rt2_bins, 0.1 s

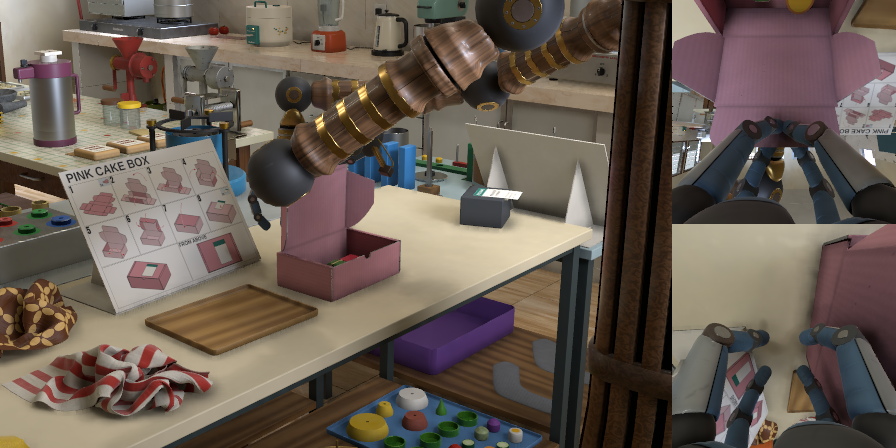R 777 25 103, -6 17 -98, -71 68 16, 65, tips 0 -42 178, 43 1 179, 0 42 179, -42 0 179. L 685 18 267, 80 1 -59, -43 70 -57, 19, tips 0 10 180, 12 0 181, -3 -29 180, -29 -3 180. Base. Camera -674 1507 734, 63 -72 -29, -75 -66 0

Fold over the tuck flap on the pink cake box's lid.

0 128 128 128 128 128 128 171 128 128 128 128 128 128 128 128 128 128 128 128 124 128 122 129 114 129 255 128 123 125 122 127 123 129 134 124 134 128 124 128 128 128
